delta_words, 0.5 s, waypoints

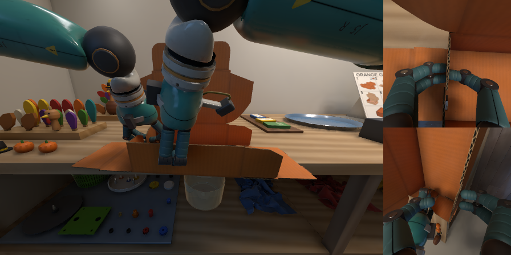R -47 109 247, -26 82 51, 9 54 -83, 43, tips 0 -30 129, 12 31 131, -12 29 131. L -122 152 346, 3 87 49, 100 0 -8, 0, tips 0 8 127, 12 -7 129, -12 -7 130. Base. Head 0 17. Camera 1078, 0 29 96, 100 0 0

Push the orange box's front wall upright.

R left 3 away 5 tipaway 0 close 2t500500500i500496499m500500500 L left 1 down 6 tipaway 1t500489494i500510496m500513490 B500500500 E501500
